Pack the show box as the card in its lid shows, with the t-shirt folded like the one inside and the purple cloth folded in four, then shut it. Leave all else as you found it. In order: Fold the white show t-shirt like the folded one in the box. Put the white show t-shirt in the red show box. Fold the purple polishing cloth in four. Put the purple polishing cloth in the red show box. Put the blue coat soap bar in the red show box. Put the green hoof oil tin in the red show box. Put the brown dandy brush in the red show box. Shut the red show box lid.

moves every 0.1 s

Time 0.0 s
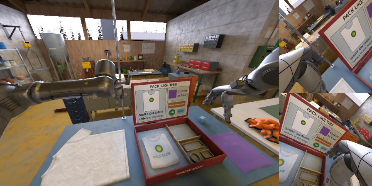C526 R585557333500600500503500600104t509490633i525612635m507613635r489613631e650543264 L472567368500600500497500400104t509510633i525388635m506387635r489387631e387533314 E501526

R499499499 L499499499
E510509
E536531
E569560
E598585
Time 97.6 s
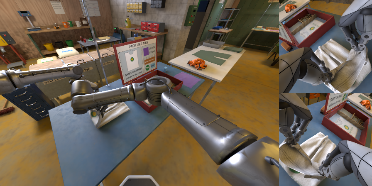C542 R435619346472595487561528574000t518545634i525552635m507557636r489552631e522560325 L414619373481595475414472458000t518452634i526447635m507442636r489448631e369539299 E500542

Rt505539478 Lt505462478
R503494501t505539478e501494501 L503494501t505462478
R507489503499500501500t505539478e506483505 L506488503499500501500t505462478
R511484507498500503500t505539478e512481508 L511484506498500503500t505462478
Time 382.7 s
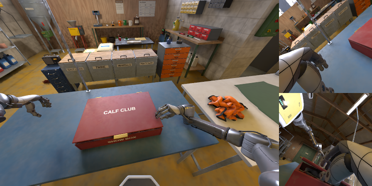C542 R533629339415548479450413502013t516536635i525565635m507564635r489543571e626601282 L354610339500600500504500400056t513485634i524414636m506413635r489412632e351515238 E500542

R505500500
R505500500
R505500500
R504500500
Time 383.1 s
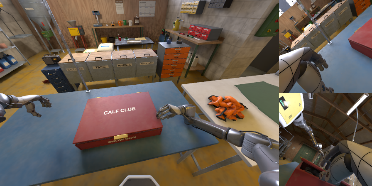C542 R534630339415548479450413502013t516536635i525565635m507564635r489543571e626601282 L354610339500600500504500400056t513485634i524414636m506413635r489412632e351515238 E500542

R503500500
R503501499t501506498
R503501499
R503501499
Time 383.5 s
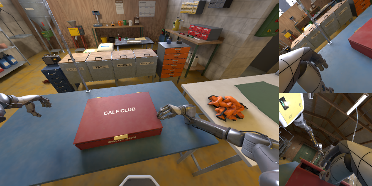C542 R536630339415548479450413502011t516538634i525565635m507564635r489543571e626601282 L354610339500600500504500400056t513485634i524414636m506413635r489412632e351515238 E500542

R502501499
R502502499t500501499
R504501500
R507500501t499497501
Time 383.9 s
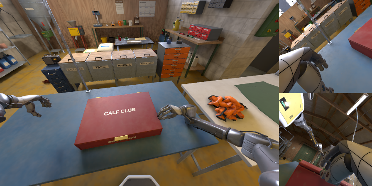C542 R537631340415548478450413502008t517541633i525565635m507564635r489543571e626601282 L354610340500600500504500400056t513485634i524414636m506413635r489412632e351515238 E500542

R509500501t499496501
R507500500t499496501
hold
R501499499t500499501
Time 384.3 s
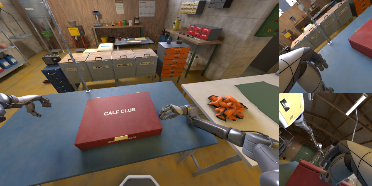C542 R539631340415548478450413502012t516536634i525565635m507564635r489543571e627600282 L354610340500600500504500400056t513485634i524414636m506413635r489412632e351515238 E500542

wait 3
R502499499
hold
R502500500
hold
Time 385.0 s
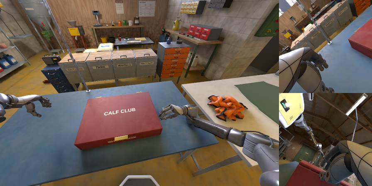C542 R540631340415548479450413502012t516536635i525565635m507564635r489543571e627600282 L354610340500600500504500400056t513485634i524414636m506413635r489412632e351515238 E500542

hold
hold
R505495499t500497500i500503500m500504500
R510490500t499493499i500506500m500507500
R515486501t498491499i500509500m500510500
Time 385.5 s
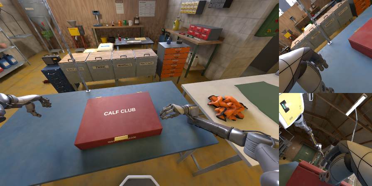C542 R541630340415549479450413502018t516534634i525568635m507568635r489543571e628599281 L354610340500600500504500400056t513485634i524414636m506413635r489412632e351515238 E500542

R518484501t498489500i500511500m500511500
R520483501t498489500i500511500m500511500
R519484500500500499500t498489500i500511500m500511500
R519484500501500496500t498489500i500511500m500511500
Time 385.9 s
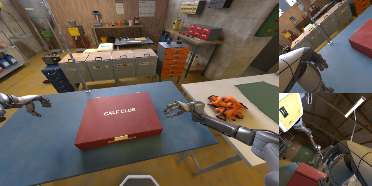C542 R549623341416549479449414502045t514520634i525582635m507582635r489543571e632594280 L354610340500600500504500400056t513485634i524414636m506413635r489412632e351515238 E500542

R519483500502499494500t498489500i500511500m500511500
R520482501502499493500t498489500i500511500m500511500
R520483500502499493500t498489500i500511500m500510500
R520483499502499493500t498489500i500511500m500510500
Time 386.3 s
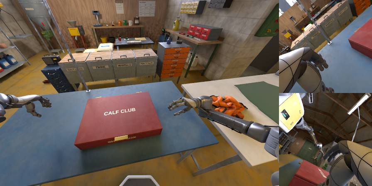C542 R557617342421558479441419499074t511506634i525596635m507596635r489543571e638585279 L354610340500600500504500400056t513485634i524414636m506413635r489412632e351515238 E500542

R519483499502499493500t498489499i500510500m500511500
R519484499503499492500t498490499i500510500m500511500
R520484499503499492500t499491499i500508500m500510500
R520484499502499492500i500505500
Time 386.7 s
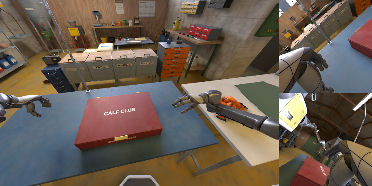C542 R564611342427566481434425496098t509494633i526609635m507608635r489543571e643575278 L354610340500600500504500400056t513485634i524414636m506413635r489412632e351515238 E500542

R520485499502499493500i500502500
R517488498502499494500
R512492498501499496500
R506495499
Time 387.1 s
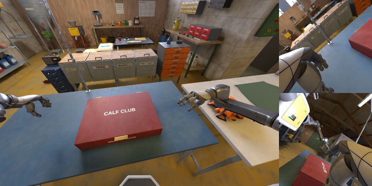C542 R572606341435573482426433493104t509490633i526612635m507613635r489543571e645568276 L354610340500600500504500400056t513485634i524414636m506413635r489412632e351515238 E500542

hold
hold
hold
hold
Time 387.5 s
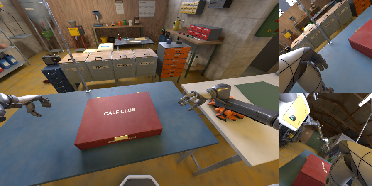C542 R573606342435574481426433493104t509490633i526612635m507613635r489543571e645568276 L354610340500600500504500400056t513485634i524414636m506413635r489412632e351515238 E500542

hold
hold
hold
hold
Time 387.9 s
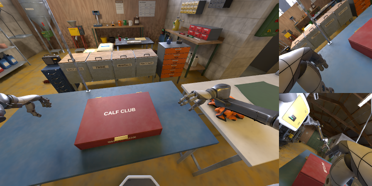C542 R573606342435574481426433493104t509490633i526612635m507613635r489543571e645568276 L354610340500600500504500400056t513485634i524414636m506413635r489412632e351515238 E500542

hold
hold
hold
hold
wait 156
done
